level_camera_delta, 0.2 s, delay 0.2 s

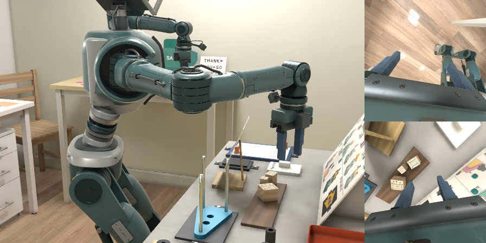R 281 365 1062, 0 100 1, 80 0 60, 54. L 7 288 1815, 0 100 0, 8 0 -100, 110. Base. Camera 473, 0 25 97, 100 0 0

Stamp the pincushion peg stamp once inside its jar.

R438508433499540500500 L500500500 B500500500
